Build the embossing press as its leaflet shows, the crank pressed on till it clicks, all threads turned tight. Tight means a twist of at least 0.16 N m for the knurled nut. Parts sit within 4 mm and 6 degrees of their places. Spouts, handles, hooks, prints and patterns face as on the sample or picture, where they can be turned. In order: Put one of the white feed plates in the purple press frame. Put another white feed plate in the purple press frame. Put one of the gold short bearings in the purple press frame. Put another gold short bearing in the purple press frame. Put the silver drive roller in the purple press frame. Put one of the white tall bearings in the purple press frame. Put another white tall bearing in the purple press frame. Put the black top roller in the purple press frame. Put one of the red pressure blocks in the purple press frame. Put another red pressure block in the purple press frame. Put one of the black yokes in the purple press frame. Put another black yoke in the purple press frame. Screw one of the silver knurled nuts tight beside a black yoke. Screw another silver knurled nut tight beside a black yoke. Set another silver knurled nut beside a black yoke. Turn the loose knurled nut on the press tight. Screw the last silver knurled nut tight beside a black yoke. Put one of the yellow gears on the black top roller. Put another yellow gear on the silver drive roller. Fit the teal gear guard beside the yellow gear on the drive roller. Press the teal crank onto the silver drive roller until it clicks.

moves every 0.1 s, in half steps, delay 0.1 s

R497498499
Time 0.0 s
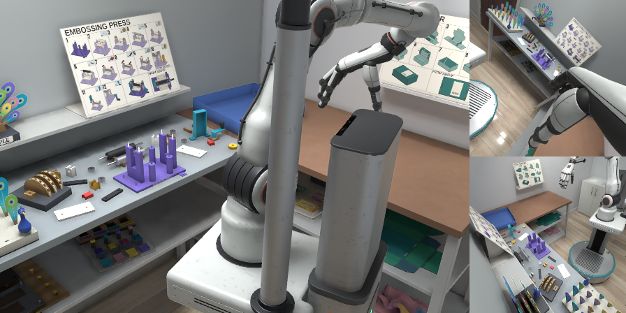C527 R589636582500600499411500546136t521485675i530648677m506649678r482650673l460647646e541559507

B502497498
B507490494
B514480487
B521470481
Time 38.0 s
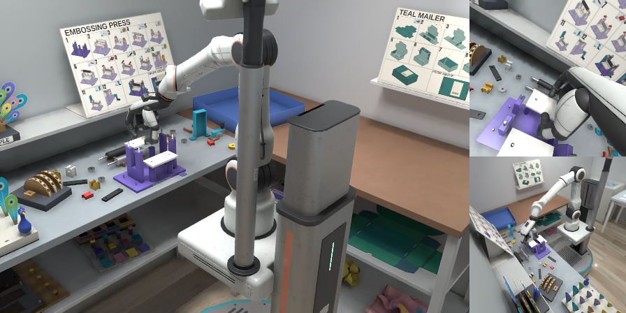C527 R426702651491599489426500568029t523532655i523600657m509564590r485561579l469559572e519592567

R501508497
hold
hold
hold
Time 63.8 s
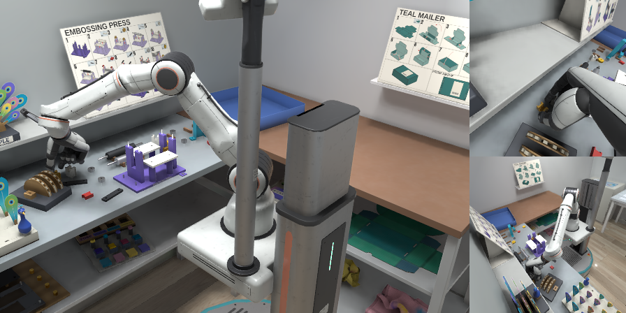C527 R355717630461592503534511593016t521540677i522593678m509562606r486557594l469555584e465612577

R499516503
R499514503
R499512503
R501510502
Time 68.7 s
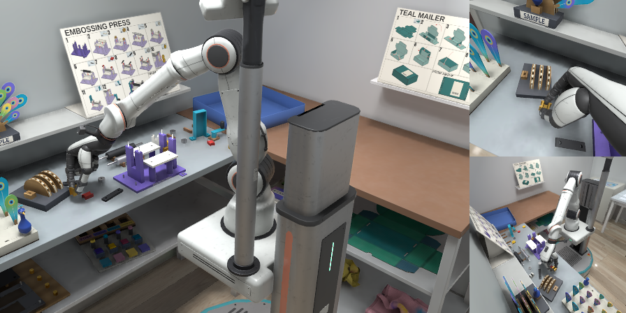C527 R382716596484592465424511564002t522550675i522584677m509564589r486561579l469560572e500595573

R508500474500466500500
R509500467498458501500
R511500462498450501500
R508498459498448501500
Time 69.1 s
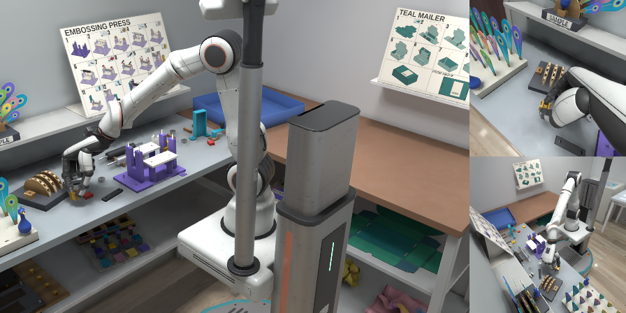C527 R384717590494592462410511542002t522550675i522584677m509564589r486561579l469560572e498595574

R504500461497448499500
R493502466497448499500
R484506470498452501500
R483512477498462501500
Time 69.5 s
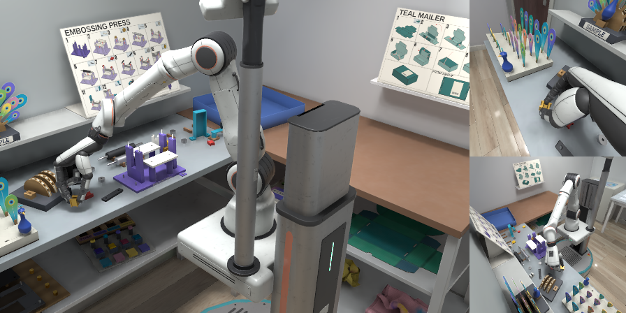C527 R384717582509593463401512504002t522550675i522584677m509564589r486561579l469560572e492598577

R486516484497474499500
R494514492497486499500
R498512496
R502504499498500501500
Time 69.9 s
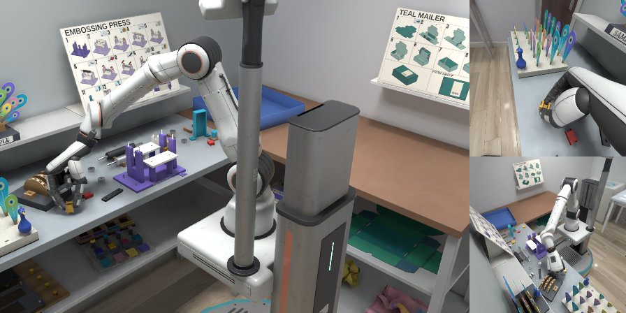C527 R381720578517592465402512483002t522550675i522584677m509564589r486561579l469560572e483602580

hold
Rt502513496i503486495
hold
hold
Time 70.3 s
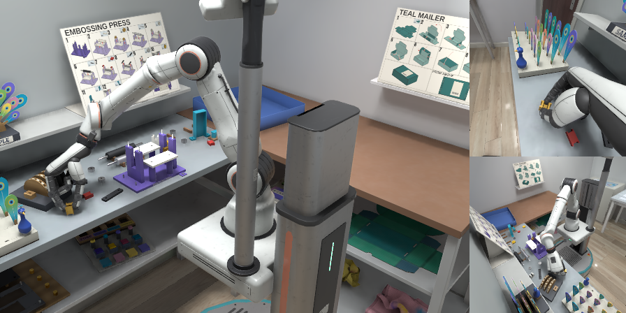C527 R381721578517592465402512483002t522550675i523584677m509564589r486561579l469560572e482602580

R503502501
R502508499
R502510499
R502510499501498502500
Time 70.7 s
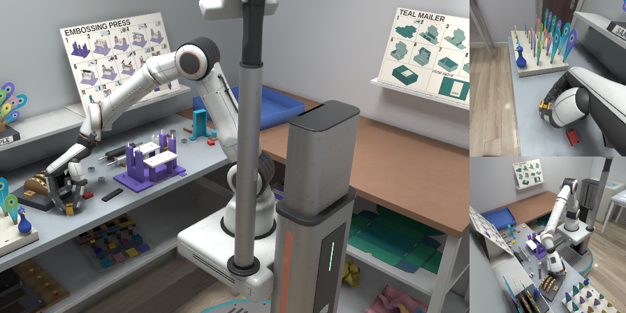C527 R381722578517592465402512483002t522550675i524583677m509564589r486561579l469560572e482602580

R503498501500500500500
R504496500
hold
hold
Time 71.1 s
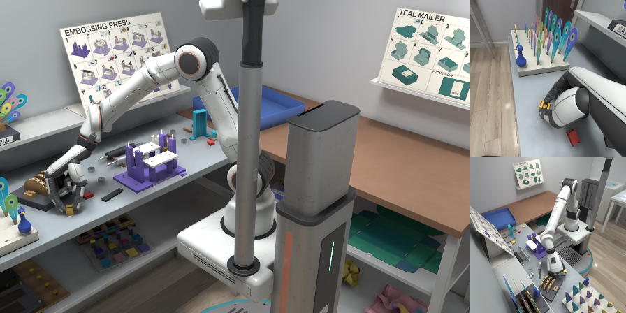C527 R381723578517592465402512483002t522549676i524583677m509564589r486561579l469560572e481603580

hold
hold
Rt501512496i501488496
R503498501501500502500t500505499i500495499
Rt500499500i501500500
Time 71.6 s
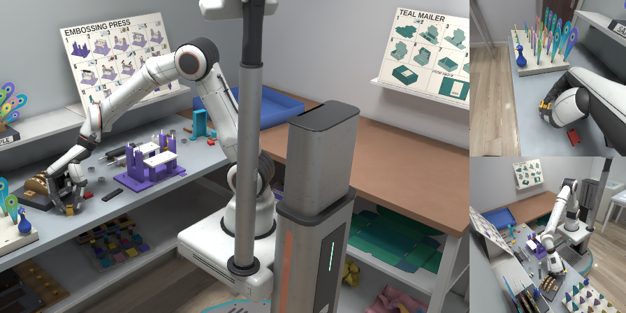C527 R381723578517592465402512483003t522549675i523583677m509564589r486561579l469560572e481603580

Rt500499500i500501500
Rt500499500i500502500
Rt500499500
Rt500497500i500504500
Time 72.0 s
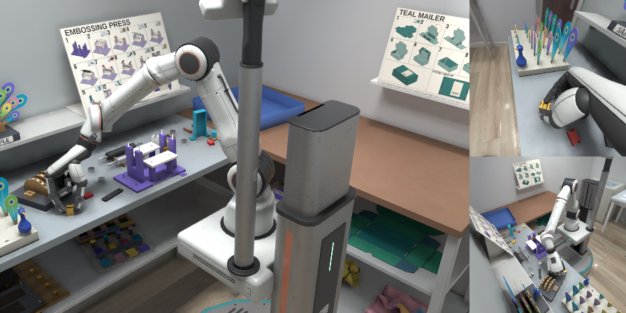C527 R381723578517592465402511483006t522547676i524585677m509564589r486561579l469560572e482602580

Rt500493500i499507500m500499507r500500504l501498505
Rm500499506r500498505l500498504
Ri498503501m500499510r500497510l501497508
Rt500499501i499501501m500501506r500499506l500499505
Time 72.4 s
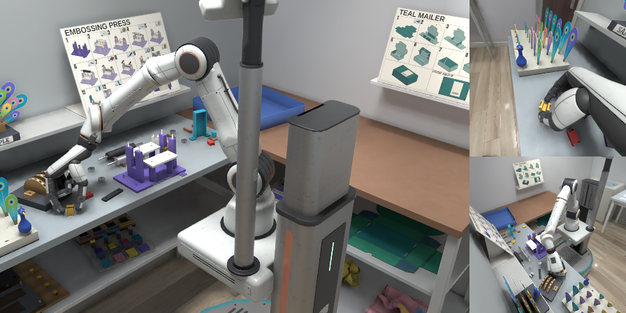C527 R381723578517592465402511483015t522541676i523592677m509562595r486559584l469557576e482602580

R502492499m500501505r499500505l500500504
R502484499i499501500m500500503r500500503l500500502
R503468501m500500503r500500503l501500502
R504454500m500500503r500500502l501500502
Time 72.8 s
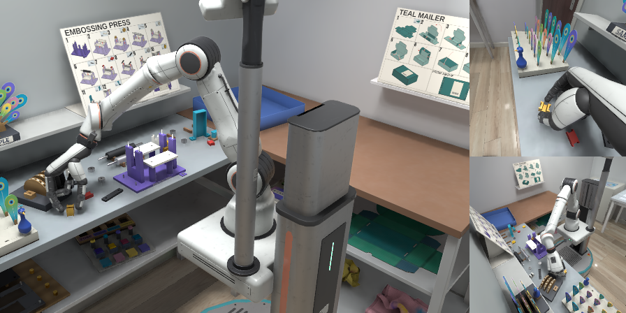C527 R381721578517592465402511483016t522540677i522593678m509562602r486558591l469556582e482602580

R504454500m500500503r500499502l501500502
R502464499l500499502
R502480499t500499500
R503490501
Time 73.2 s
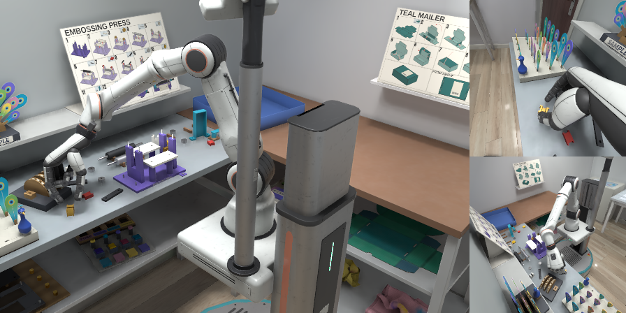C527 R381713578517592465402511483016t522540677i521594678m509562605r486557594l469556585e486600578

Rl501500500
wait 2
Rt500497501i500504501m499500503
Rt499484503i502520503m499498519
Rt499465502i505536502m497520550
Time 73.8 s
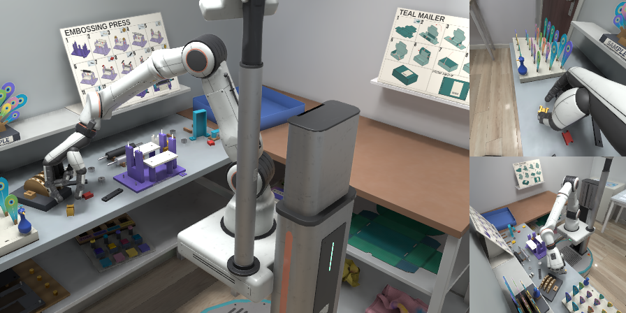C527 R381712578517592465402511483019t522538677i521595679m509562606r486557594l470556585e487600578

Rt500456498i509542498m497566564
Rt501463496i508533496m501582546
Ri507516497m503552517
Ri503506499m503527501
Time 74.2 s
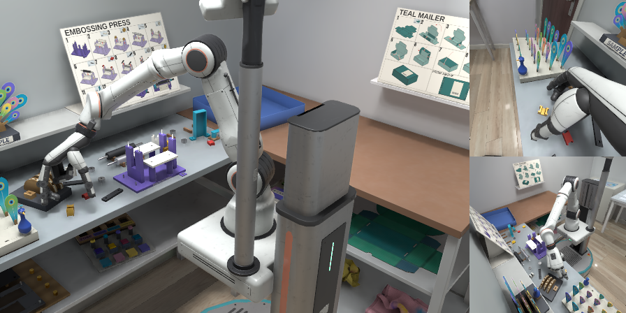C527 R381712578517592465402511483119t521492677i530642678m506622677r486557594l470556585e487600578

hold
hold
hold
R501496502499498503500t500509501i501496500m500495500
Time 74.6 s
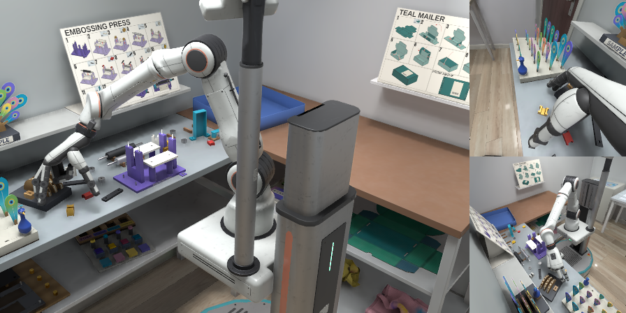C527 R381712578517592465402511483136t522484675i533646678m509649678r486557594l470556585e487600578

R502496504t500515501i501491500m500489500
R501498506t500515501i500491500m500488500
R501498506501500502500t499513500i500494498m500488500
R501498506t499513500i500493499m500488500
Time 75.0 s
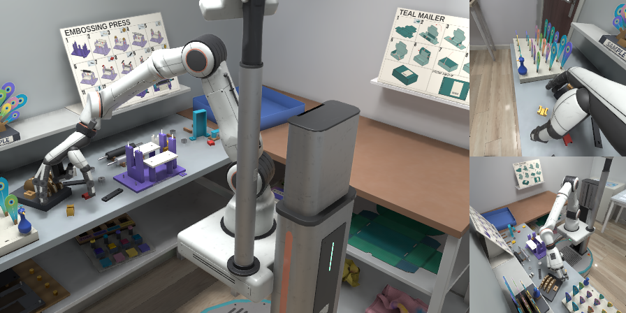C527 R381712578516592465402510482117t522499677i534636679m509638678r486557594l470555585e486600579

R502496505502498504500t500514500i500490500m500488500
R502496505t500513500i500488500m500488500
R502496505499500503500t500511500i500488500m500488500
R502498505499500503500t500509500i500489500m500488500
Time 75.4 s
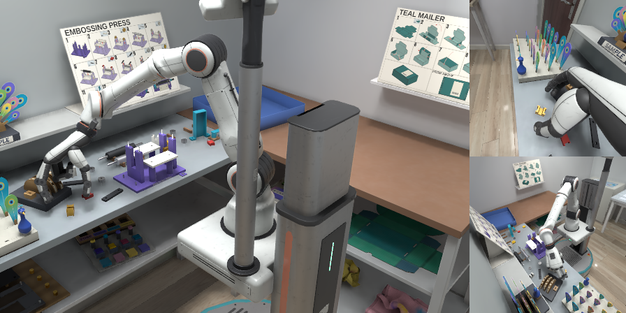C527 R381712580515593466402509481087t521516677i533624678m509623678r486557594l470555585e487600579

R502498505499498503500t500509500i500488500m500488500
R500498504501498502500t500508500i500488500m500488500
R500498504502498504500t500508500i500488500m500488500
R501498506t500509500i500488500m500488500
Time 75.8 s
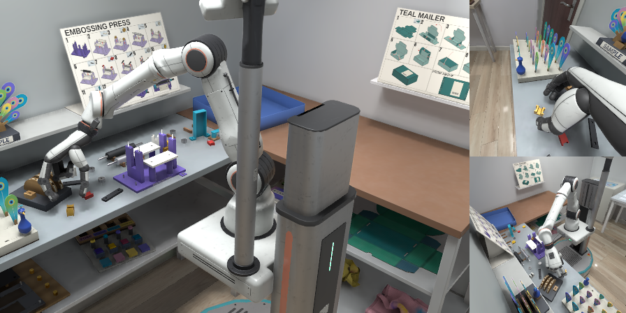C527 R381712581514593465402507480059t521527677i534608678m509607678r486557594l470555585e486600580

R502498505500500504500t500509500i500488500m500490500
R501500506500500504500t500508500i500494500m500495500
R502500505500498504500t500503500i500496500m500497500
R502500505t500499500m500499500
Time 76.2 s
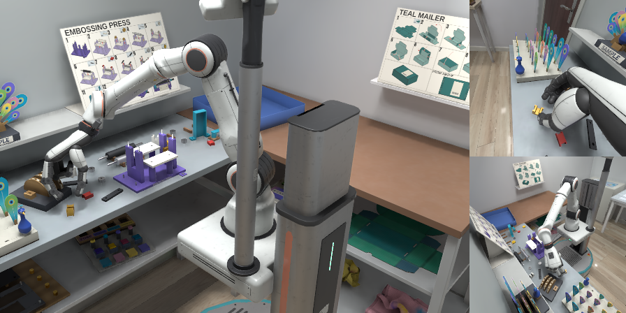C527 R380712582511593466402504480035t521538677i534594678m509594678r486557594l470555585e487600580

R501498506499498503500t500504499i500496499m500497499r500500499l500500499
R501498506500498504500t500502500i500499500m501500500r499500500l500499500
R501498506t500504499i500498499m500498499r500500499l500500499
R502500505502500504500t500499500i500501500m500501500r500500501l500500501
